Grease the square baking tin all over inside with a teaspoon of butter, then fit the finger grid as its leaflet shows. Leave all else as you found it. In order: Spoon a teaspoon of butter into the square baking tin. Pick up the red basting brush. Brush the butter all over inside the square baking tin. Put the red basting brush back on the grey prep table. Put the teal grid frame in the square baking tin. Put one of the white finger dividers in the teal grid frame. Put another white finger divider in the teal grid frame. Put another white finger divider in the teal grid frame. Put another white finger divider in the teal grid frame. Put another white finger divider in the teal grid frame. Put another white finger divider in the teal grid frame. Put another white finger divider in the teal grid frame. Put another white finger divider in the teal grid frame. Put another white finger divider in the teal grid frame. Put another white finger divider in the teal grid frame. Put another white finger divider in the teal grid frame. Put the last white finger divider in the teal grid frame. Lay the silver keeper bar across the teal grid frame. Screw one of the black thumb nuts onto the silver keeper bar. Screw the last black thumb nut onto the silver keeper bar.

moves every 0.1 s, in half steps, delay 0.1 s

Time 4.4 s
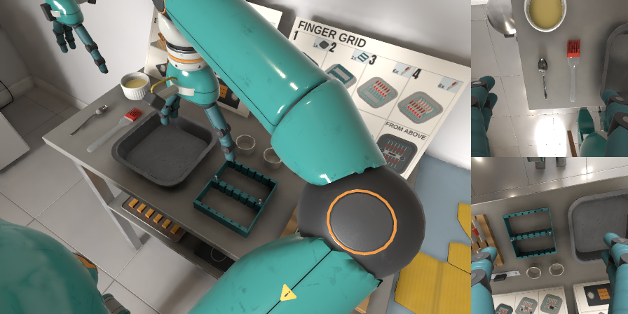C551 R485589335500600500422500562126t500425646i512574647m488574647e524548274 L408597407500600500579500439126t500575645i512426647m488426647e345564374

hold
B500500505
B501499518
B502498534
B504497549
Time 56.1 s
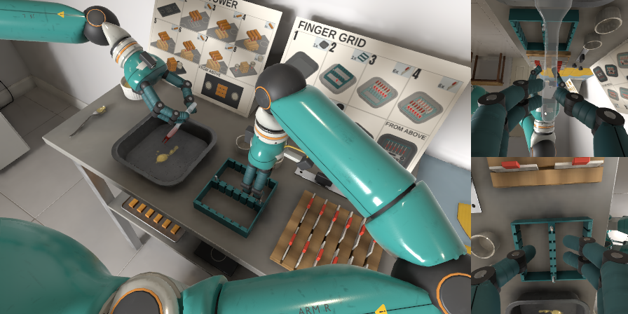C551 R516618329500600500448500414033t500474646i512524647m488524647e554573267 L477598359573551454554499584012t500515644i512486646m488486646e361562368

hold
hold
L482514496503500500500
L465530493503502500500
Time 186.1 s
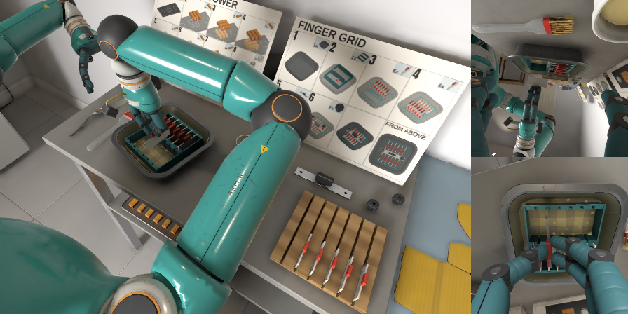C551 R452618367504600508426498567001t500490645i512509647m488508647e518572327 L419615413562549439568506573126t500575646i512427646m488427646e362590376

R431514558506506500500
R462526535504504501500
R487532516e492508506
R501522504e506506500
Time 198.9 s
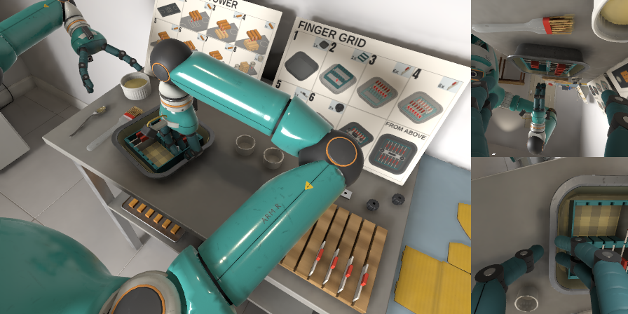C551 R475623350497600502424496565013t500484645i512514647m488515647e537579314 L419615413562549439568506574126t500575646i512427646m488427646e362590376

R605502421497494497500
R605504421499494499500
R606504422499492499500
R606504422499492499500
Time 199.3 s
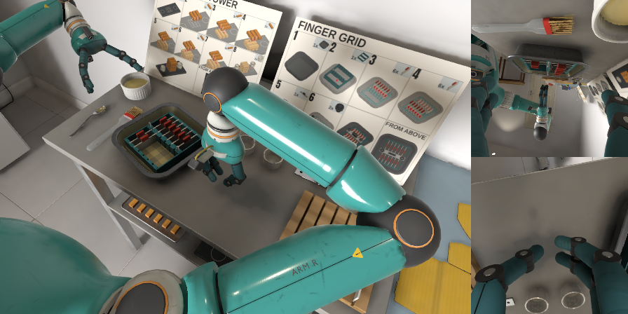C551 R499624333498600501421497561013t500484645i512514647m488515647e552579286 L419615413562549439568506574126t500575646i512427646m488427646e362590376

R603502422499494499500
R603502422500494497500
R603502422500494497500
R603504422499494499500e460480370
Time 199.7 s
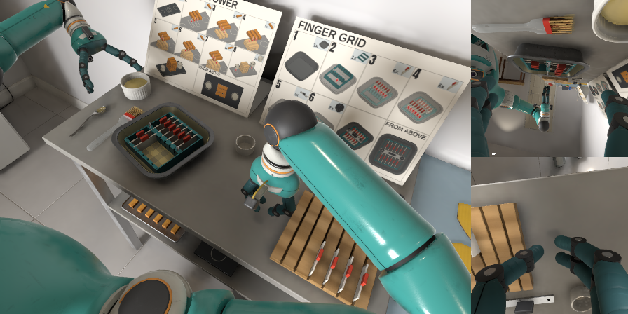C551 R522624316499600501418498557013t500484645i512514647m488515647e554575252 L419615413562549439568506574126t500575646i512427646m488427646e362590376

R600504425499494499500e458490392
R592502434500494497500e459494414
R568502449499494496500
R544500467
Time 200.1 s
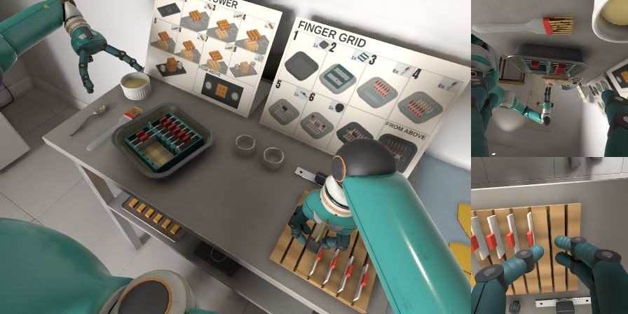C551 R542625300499600501415499553013t500484645i512514647m488515647e545571227 L419615413562549439568506574126t500575646i512427646m488427646e362591376

R523500486
hold
hold
hold
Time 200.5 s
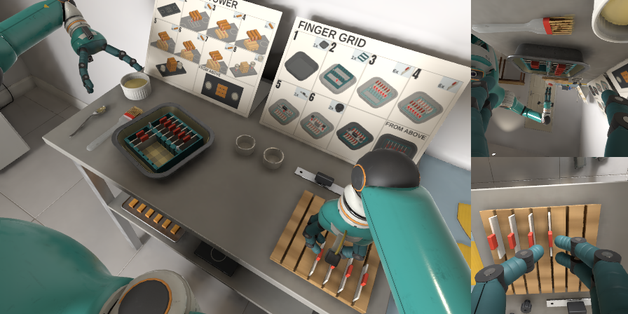C551 R546625297500600500415500552013t500484645i512514647m488515647e542571222 L419615413562549439568506574126t500575646i512427646m488427646e362590376

R497516500
R494532500
R496536501
R499530501t500503500i500496500m500496500
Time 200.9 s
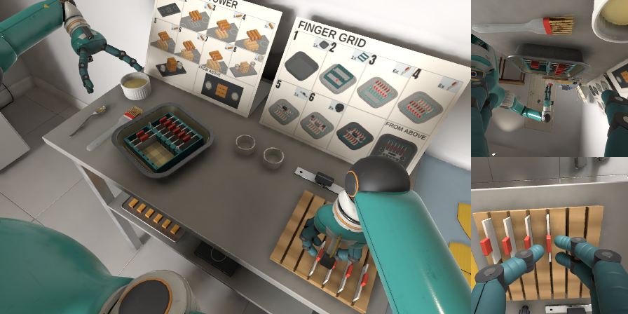C551 R546630297500600500415500552013t500484645i512514647m488515647e542570222 L419615413562549439568506574126t500575646i512427646m488427646e362590376

R500520500t500504500i500495500m500495500
R501508499t500504500m500495500
Rt500504500i500495500m500495500
R501498499t500504500i500495500m500495500
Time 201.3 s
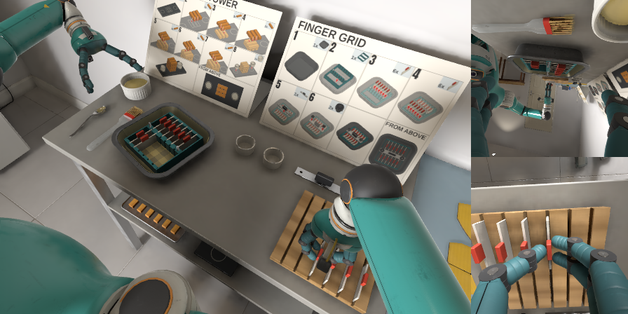C551 R546633297500600500415500552005t500488645i512510647m488510647e542570223 L419615413562549439568506574126t500575646i512427646m488427646e362590376

Rt500499500i500495500m500494500
Rt500503498i500498498m500497498
Rt500508496i500495497m500495497
Rt500513494i500494496m500494496
